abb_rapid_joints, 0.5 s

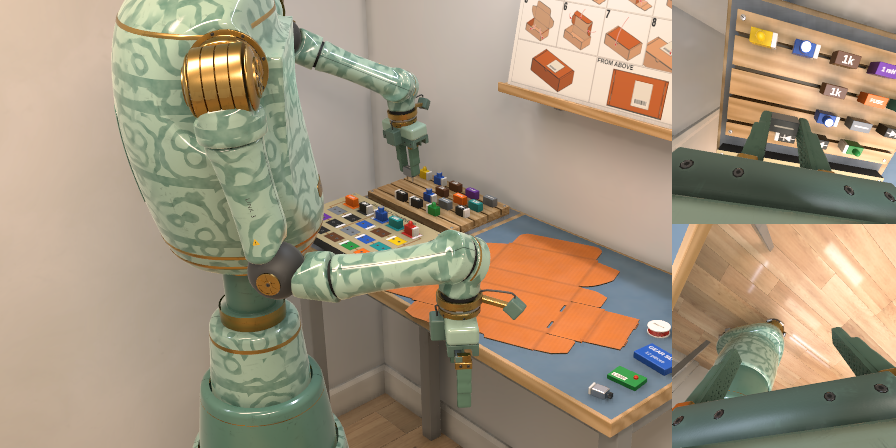R joints 6 -2 14 100 130 130 119, 362 -308 58, 0 0 -100, 0 -100 0, 110. L joints -3 67 -20 85 82 -72 63, 326 547 64, 9 6 -99, 61 -79 0, 31. Torso joints 477. Base. Camera 248 -1554 927, -5 90 -43, 100 2 -7
T_ROB_R: MoveAbsJ [6.1,-1.6,13.6,100.2,130.3,130.4,118.7], vmax, fine, tool0;
T_ROB_R: g_MoveTo 110.0;
T_ROB_L: MoveAbsJ [-2.6,66.6,-19.6,85.4,81.9,-71.5,63.0], vmax, fine, tool0;
T_ROB_L: g_MoveTo 30.8;
Set_torso [477.3];
Set_base [0.0,0.0,0.0];

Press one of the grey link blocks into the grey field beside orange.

T_ROB_R: MoveAbsJ [6.1,-1.7,13.7,99.9,130.4,129.9,118.9], vmax, fine, tool0;
T_ROB_L: MoveAbsJ [-40.8,83.5,-9.5,107.9,67.0,-47.5,83.5], vmax, fine, tool0;
T_ROB_L: g_MoveTo 0.8;
Set_torso [478.8];
